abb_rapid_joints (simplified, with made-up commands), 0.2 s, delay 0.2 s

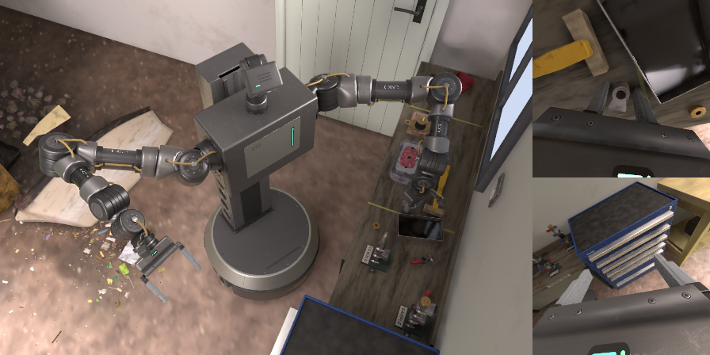R joints 62 129 -51 144 -28 5 -62, 353 -467 334, 83 20 -53, 20 -98 -6, 110. L joints 103 52 -124 110 -65 -1 -36, 462 386 21, 0 0 -100, -3 -100 0, 42. Torso joints 600. Base. Camera 891 -504 1560, -46 29 -84, 57 82 -4
T_ROB_R: MoveAbsJ [62.4,128.9,-51.3,143.9,-27.6,5.3,-62.4], v10, fine, tool0;
T_ROB_R: g_MoveTo 110.0;
T_ROB_L: MoveAbsJ [102.7,51.9,-124.4,110.2,-64.8,-0.7,-36.2], v10, fine, tool0;
T_ROB_L: g_MoveTo 42.0;
Set_torso [599.9];
Set_base [0.0,0.0,0.0];

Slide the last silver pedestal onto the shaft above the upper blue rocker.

T_ROB_L: MoveAbsJ [102.1,51.8,-124.4,110.0,-64.4,-1.1,-36.4], v20, fine, tool0;
T_ROB_L: g_MoveTo 23.0;
Set_base [0.1,0.0,0.0];
